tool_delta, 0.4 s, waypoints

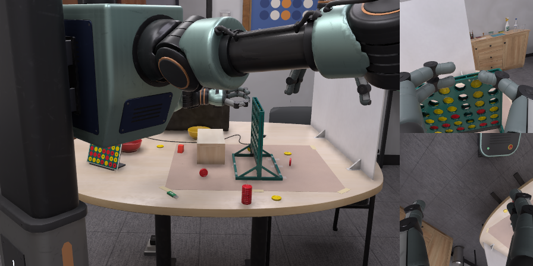R 240 139 764, 0 100 0, -72 0 69, 126, tips 0 -75 146, 12 74 147, -12 74 147. L 180 285 1427, 100 1 -10, -10 24 -97, 31, tips 0 25 130, 12 -23 130, -12 -24 131. Base. Camera 570, 0 28 96, 100 0 0

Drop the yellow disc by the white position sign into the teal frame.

R500501500 L497468355489472510501t500500500i500499500m500500500 B500500500
